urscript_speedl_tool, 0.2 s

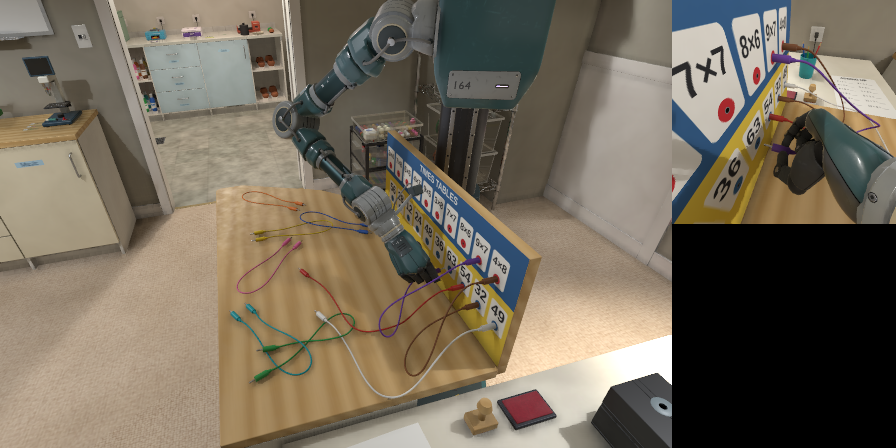R 207 613 699, 55 82 11, 21 0 -98, 1, tips 18 34 106, 19 55 107, 7 45 63, -10 42 56, -22 42 51. Base. Camera 689, -2 55 84, 100 4 0

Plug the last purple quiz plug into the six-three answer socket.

speedl(in_tool([0.002, 0.003, 0.019, -0.05, 0.01, 0.08]), a=5)
rq_move(255)
set_thumb([0.000, 0.000, 0.000])
set_index([0.000, 0.000, 0.000])
set_middle([0.000, 0.000, 0.000])
set_ring([0.000, 0.000, 0.000])
set_little([0.000, 0.000, 0.000])
set_base([0.000, 0.000, 0.00])
